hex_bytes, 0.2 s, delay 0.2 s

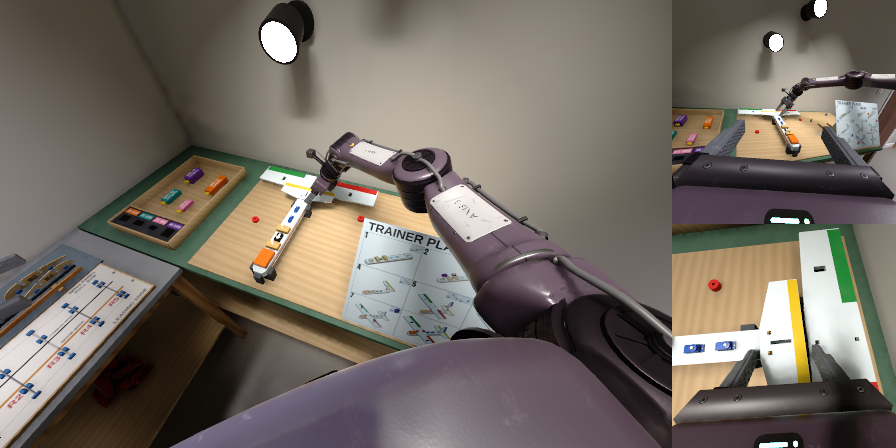R -88 583 633, -51 84 18, 33 0 94, 79. L -508 332 154, 66 7 75, 75 -11 -65, 110. Base. Head -20 50. Camera 660, 0 77 64, 100 0 0

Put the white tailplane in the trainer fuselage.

81E8027C580080080045F800800800800800800000800800800800800
